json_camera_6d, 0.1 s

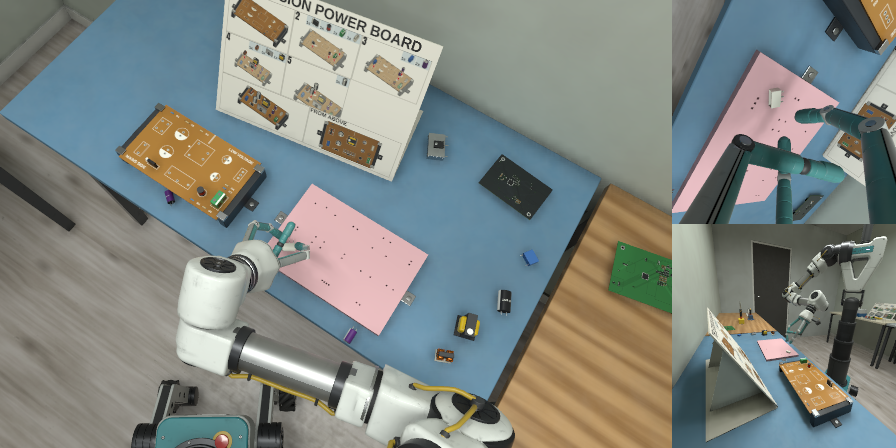R -92 42 947, 24 -15 96, 43 -87 -25, 50, tips 0 54 154, 17 10 199, -17 10 200. Base. Camera 983, 3 -34 -94
{"arm": {"position": [-0.092, 0.042, 0.947], "rotation": [-0.868, -0.476, 0.144, 0.434, -0.866, -0.247], "gripper": 0.050, "thumb": [0.000, 0.054, 0.154], "index": [0.017, 0.010, 0.199], "middle": [-0.017, 0.010, 0.200]}, "base": [0.000, 0.000, 0.000]}

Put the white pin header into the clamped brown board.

{"arm": {"position": [-0.092, 0.054, 0.957], "rotation": [-0.989, -0.145, 0.015, 0.125, -0.897, -0.425], "gripper": 0.050, "thumb": [0.000, 0.054, 0.154], "index": [0.016, 0.010, 0.199], "middle": [-0.017, 0.010, 0.199]}, "base": [0.000, 0.000, 0.000]}
